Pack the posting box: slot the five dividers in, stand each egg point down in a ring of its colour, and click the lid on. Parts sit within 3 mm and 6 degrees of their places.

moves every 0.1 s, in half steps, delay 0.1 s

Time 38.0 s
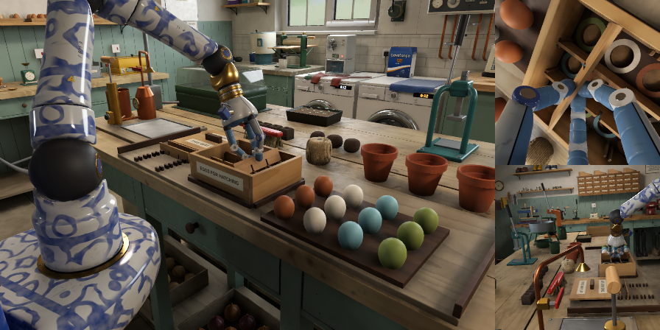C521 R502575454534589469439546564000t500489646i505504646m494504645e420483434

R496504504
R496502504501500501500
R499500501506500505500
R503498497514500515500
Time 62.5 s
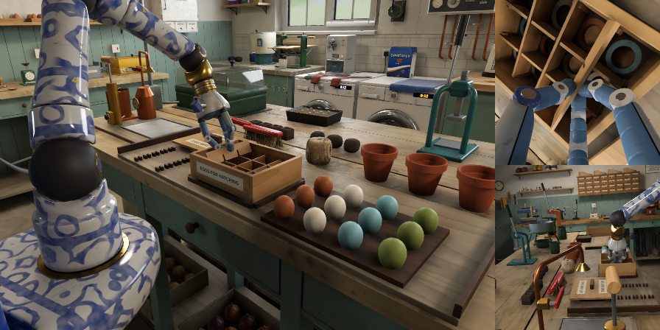C521 R483574472534589469438546564000t500489647i506504646m495505646e416484435

R497504503
R496504504501500501500
R496502504503500503500
R499500501506500505500e501498496
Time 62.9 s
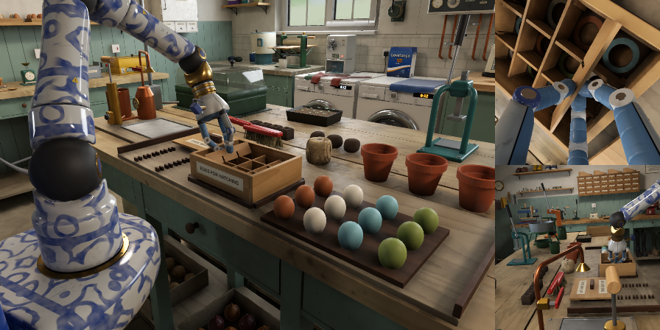C521 R483575473533589470438545564000t500490646i506504646m495505646e416484436

R503498497512500514500
R505496494521500522500
R509496490525500526500
R509498492524500521500
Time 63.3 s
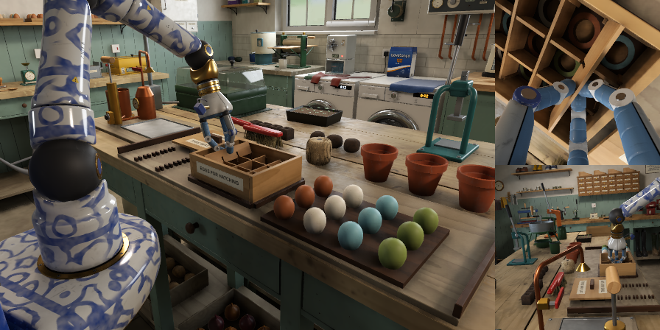C521 R483575472521596482433528569000t500490646i506504646m495505646e421481430

R507498495515500513500
hold
hold
hold
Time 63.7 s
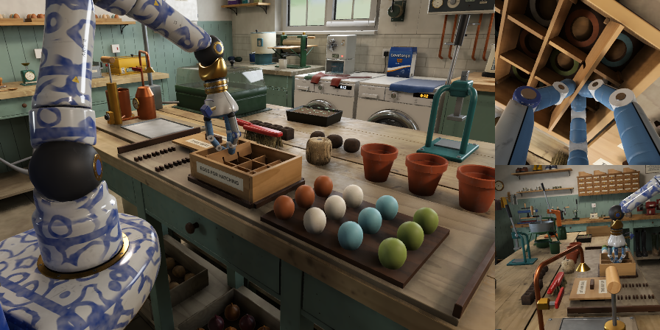C521 R484575472515598488432519570000t500490646i506504646m495505646e424479427

R495502503491500492500
R491502508479500481500
R491502510473500473500
R492502509473500473500
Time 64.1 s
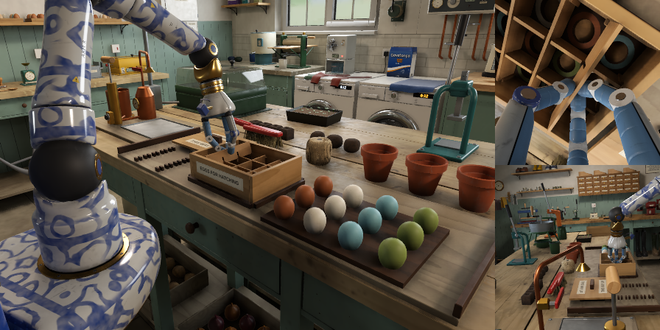C521 R483575472526594477435535567000t500489647i506504646m495504646e419482432

R497498503482500481500
R501492499
R501484496499496499500
R500480497500492500500
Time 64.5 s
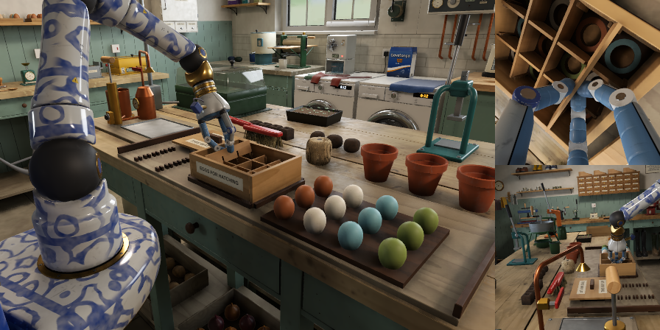C521 R483574472533589470437545564000t500489647i506504646m495504646e416483434

R499478499499486499500
R497476497499480499500
R497472500499480501500
R497470500499484501500
